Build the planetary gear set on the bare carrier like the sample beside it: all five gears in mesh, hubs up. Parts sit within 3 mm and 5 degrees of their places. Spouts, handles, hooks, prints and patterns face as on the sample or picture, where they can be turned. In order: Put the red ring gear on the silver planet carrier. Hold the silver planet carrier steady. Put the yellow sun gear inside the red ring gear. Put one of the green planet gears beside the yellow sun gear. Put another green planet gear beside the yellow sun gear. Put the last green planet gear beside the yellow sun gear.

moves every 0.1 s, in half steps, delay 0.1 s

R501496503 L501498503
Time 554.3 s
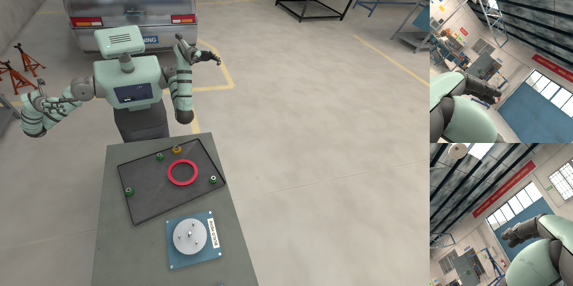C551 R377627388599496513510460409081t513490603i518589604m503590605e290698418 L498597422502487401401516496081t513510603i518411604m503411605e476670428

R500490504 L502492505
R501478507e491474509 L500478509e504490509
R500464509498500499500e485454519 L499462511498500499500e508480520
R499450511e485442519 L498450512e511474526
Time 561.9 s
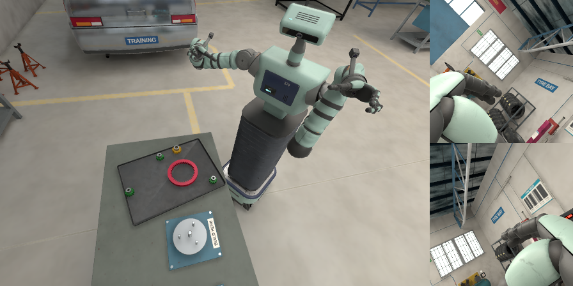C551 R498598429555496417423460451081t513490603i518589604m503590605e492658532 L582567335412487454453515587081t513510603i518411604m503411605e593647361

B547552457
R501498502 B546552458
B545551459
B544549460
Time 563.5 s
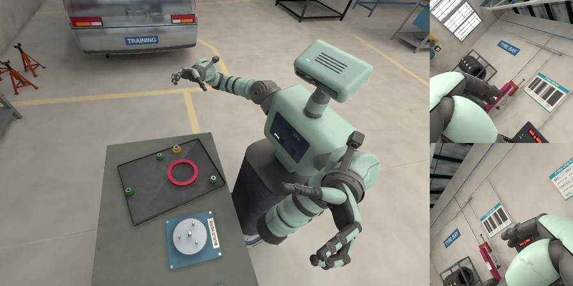C551 R488598387523496403410460480081t513490603i518589604m503590605e517658487 L535567271402487487485515598081t513510603i518411604m503411605e554647292

hold
hold
hold
hold
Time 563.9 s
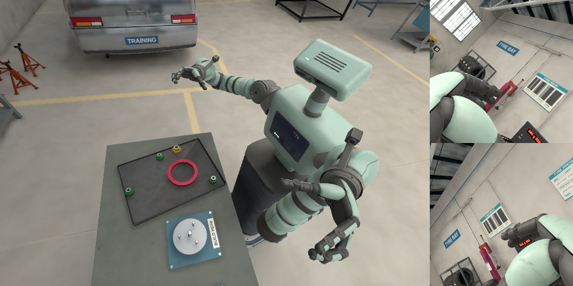C551 R488598388523496403410460480081t513490603i518589604m503590605e517658487 L535567272402487487485516598081t513510603i518411604m503411605e554647292

hold
Li499500500m500511500
Li497500500m500533492
Li496500500m501547473
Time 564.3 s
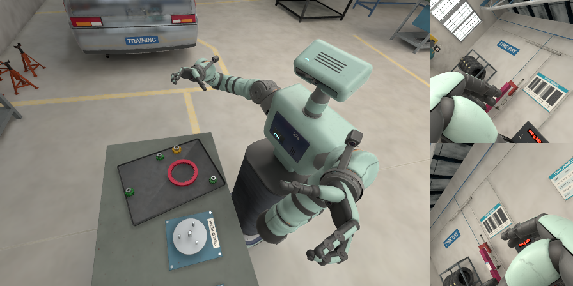C551 R487598388523496403410460480081t513490603i518589604m503590605e517658487 L535567272402487487485516598080t513510603i517411604m503426604e554647291

Li496500500m502538461
Lm502519467
Lm501505483
Lm500501494
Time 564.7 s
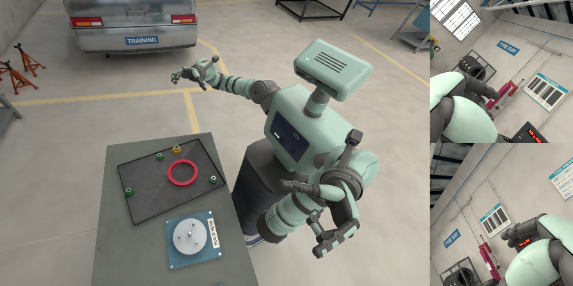C551 R487598388523496403410460480081t513490603i518589604m503590605e517658487 L534567272402487487485516598061t513511603i513411604m505463564e554647291

hold
hold
Ri499500500m500489500
Ri497500500m500467492
Ri496500500m501453473
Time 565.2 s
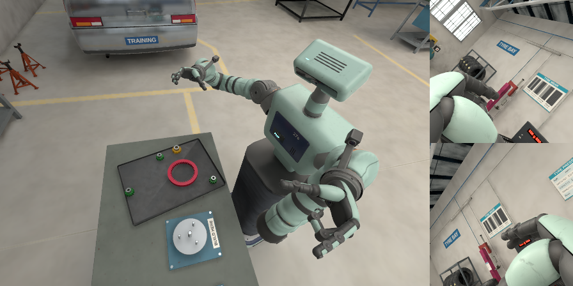C551 R488598388523496403410460480080t513490603i517589604m503575604e517658487 L535567272402487487485516598061t513511603i513411604m505464563e554647291

Ri496500500m502462461
Rm502481467
Rm501495483
Rm500499494
